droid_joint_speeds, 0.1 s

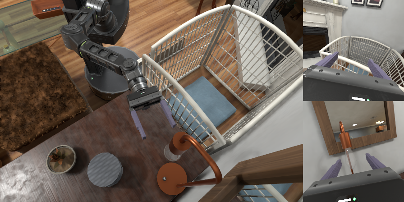R joints -79 -56 -82 75 15 -36 84, 470 -888 372, 51 -86 8, -86 -51 -1, 90. L joints -8 -12 -25 142 105 27 28, 523 209 219, 85 -40 -34, -44 -90 -6, 110. Torso joints 537. Camera 441 -1070 928, -1 44 -90, 99 13 6

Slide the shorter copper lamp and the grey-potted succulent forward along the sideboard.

[-0.31, -0.01, -0.09, -0.38, -0.07, 0.18, -0.08, 0.18, 0.00, 0.00, 0.00, 0.00, 0.00, 0.00, 0.00, 0.00, -0.001]
